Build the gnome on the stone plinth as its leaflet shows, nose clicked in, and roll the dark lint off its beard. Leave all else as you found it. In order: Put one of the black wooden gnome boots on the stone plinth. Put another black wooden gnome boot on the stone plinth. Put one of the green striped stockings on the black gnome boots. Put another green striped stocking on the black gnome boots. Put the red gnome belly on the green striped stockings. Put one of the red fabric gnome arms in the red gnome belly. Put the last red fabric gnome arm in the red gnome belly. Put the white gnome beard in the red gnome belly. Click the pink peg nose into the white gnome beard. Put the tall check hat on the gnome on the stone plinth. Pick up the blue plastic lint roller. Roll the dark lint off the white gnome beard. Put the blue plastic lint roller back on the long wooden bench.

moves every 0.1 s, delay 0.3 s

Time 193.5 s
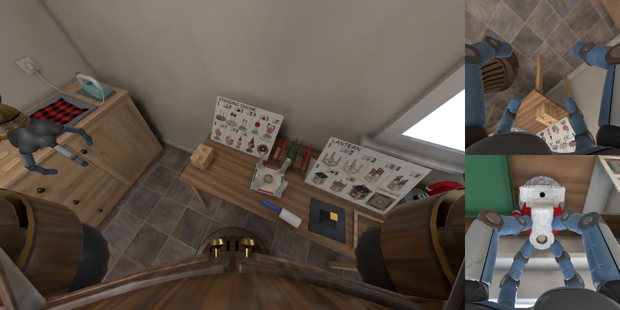C557 R756651307496600493464505593044t500466679i532500679m500529678r468499678e669568261 L338629332500600500411500545130t500575679i574500679m500426679r425500679e327569229 E500557

R499519499
R499525499
R499524499
R499518499
R499511499
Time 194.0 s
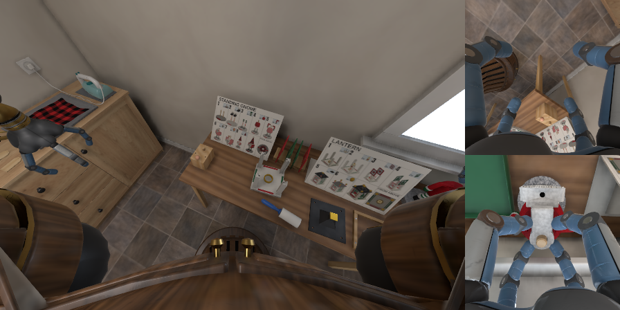C557 R757657308496600493464505593044t500466679i532500679m500529678r468499678e669571262 L338629332500600500411500545130t500575679i574500679m500426679r425500679e327569229 E500557

R499504499
Rt500512495i484496493m496486494r514503494
Rt500504498i494498498m499495498r505501498
Rt500499500i501500500m500501500r499500500
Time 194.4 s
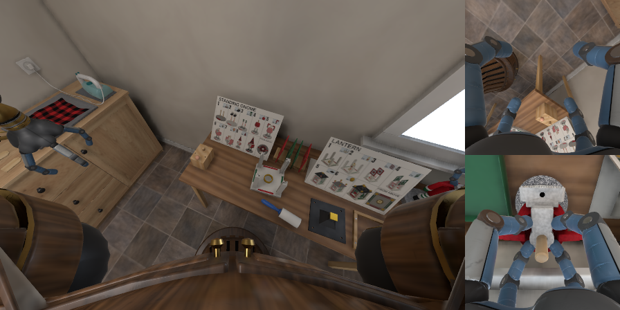C557 R757664308496600493464505593044t500465679i532500679m500529678r469499678e668576265 L338629332500600500411500545130t500575679i574500679m500426679r425500679e328569229 E500557

Rt500499500i501500500
R499502498t500499499i501500499m500502500r498501500
Rt500498499i501499499m500503500r497501500
Rt500497500i503499500m499505501r495501501
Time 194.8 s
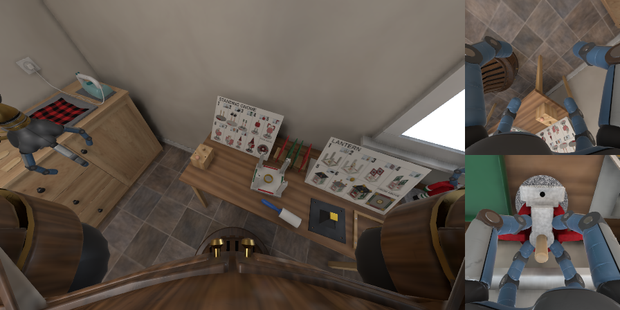C557 R757664308497600493464505593047t500463679i534501679m501530678r468498678e668576265 L338629332500600500411500545130t500575679i574500679m500426679r425500679e327569229 E500557

Ri503499500m499505501r495501501
Ri502500500m499506501r495501501
Rt500501500m500506502r495501502
Rt500502500
Rr495500502
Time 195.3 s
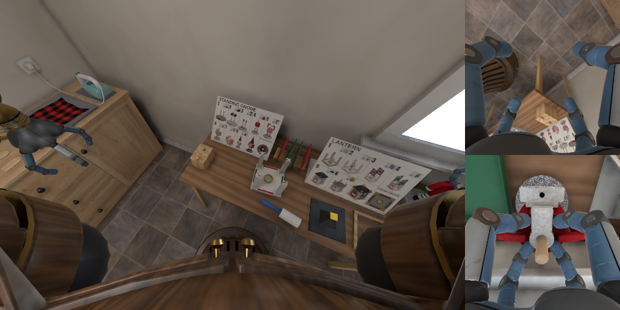C557 R757664308497600493464505593052t500460679i537500679m500531677r466499677e668576265 L338629332500600500411500545130t500575679i574500679m500426679r425500679e327569229 E500557

Rm501505502
hold
Rm501505503r495499502 Li501500500r499500500
Lt500505501i511500501m500494501r490500501
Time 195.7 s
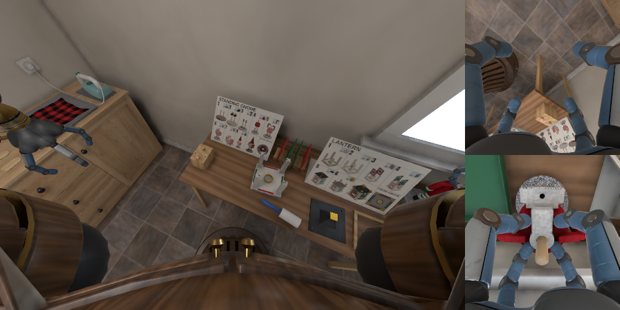C557 R757664307497600493464505593052t500462679i538500679m500533677r465500677e668576265 L338629332500600500411500545130t500575679i574500679m500426679r425500679e328569229 E500557

Rm501506503 Lt500517502i531500499m500483502r469500499
Rr495499502 Lt500523502i556500487m500473501r450500491
Rm502506503r496499502 Lt500524499i550500484m500473498r452500486
Lt500517498i534500483m500482498r464500483
